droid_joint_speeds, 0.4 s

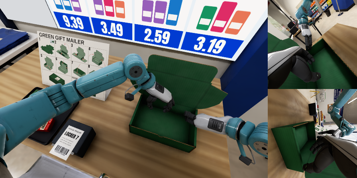R joints 51 58 -72 118 60 -24 -52, 466 -129 112, 64 16 -75, -13 99 10, 48, tips 15 11 124, 21 75 125, 4 73 125. L joints 53 25 -54 101 66 -74 -23, 450 25 129, 0 0 -100, -16 99 0, 42, tips 15 -19 124, 21 -75 125, 4 -75 125. Torso joints 294. Base. Head 19 50. Camera 146 25 595, 61 21 -77, 33 -94 0

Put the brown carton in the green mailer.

[0.04, 0.03, 0.03, 0.07, 0.02, -0.06, 0.04, 0.56, 0.000, 0.011, 0.000, 0.000, 0.000, 0.000, 0.000, 0.000, 0.000, 0.00, 0.00, 0.00, 0.00, 0.00, 0.00, 0.00, 0.56, 0.000, 0.000, 0.000, 0.000, 0.000, 0.000, 0.000, 0.000, 0.000, 0.000, 0.000, 0.000, 0.000, 0.00, 0.00]
